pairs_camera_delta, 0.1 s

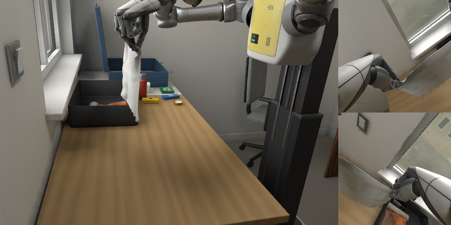R -165 -292 1070, -5 93 37, -96 6 -29, 0, tips 18 50 134, 30 57 137, 7 52 135, -11 46 60. L -104 -204 852, -5 93 36, 97 -3 22, 0, tips 17 -44 135, 21 -54 136, 7 -48 134, -11 -46 60. Base. Camera 551, 5 -93 -36

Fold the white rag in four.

R: position x=+0 y=+1 z=+0 thumb thumb_x=+3 thumb_y=+28 thumb_z=-14 index index_x=-9 index_y=-18 index_z=-8 middle middle_x=-1 middle_y=-12 middle_z=-7 ring ring_x=+0 ring_y=-1 ring_z=+0 | L: position x=+0 y=+1 z=+0 rotation rx=+0.0 ry=-0.1 rz=+0.0 thumb thumb_x=+4 thumb_y=-31 thumb_z=-14 index index_x=+0 index_y=+17 index_z=-7 middle middle_x=-2 middle_y=+11 middle_z=-7 ring ring_x=+0 ring_y=+0 ring_z=+0
